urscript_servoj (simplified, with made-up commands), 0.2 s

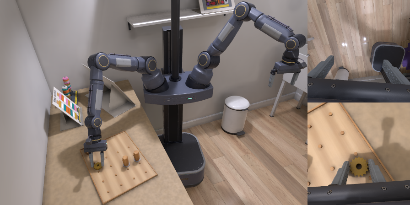R joints 45 53 9 79 -4 13 138, 557 -505 832, 50 -1 -87, -3 -100 0, 43. L joints 31 13 -2 83 -17 73 -29, 388 497 1120, 0 0 -100, 0 -100 0, 110. Torso joints 587. Base. Camera 1331 -228 1730, -82 4 -57, 8 100 -5
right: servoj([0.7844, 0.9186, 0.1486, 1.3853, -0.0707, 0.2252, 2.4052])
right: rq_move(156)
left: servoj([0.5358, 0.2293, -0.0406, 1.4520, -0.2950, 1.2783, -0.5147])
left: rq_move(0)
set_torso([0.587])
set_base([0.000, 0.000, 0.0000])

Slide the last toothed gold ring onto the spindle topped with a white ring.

right: servoj([0.7964, 0.8648, 0.1544, 1.4274, -0.0560, 0.2288, 2.4066])
right: rq_move(178)
left: servoj([0.5361, 0.2281, -0.0406, 1.4530, -0.2948, 1.2780, -0.5151])
set_base([0.000, 0.000, -0.0001])
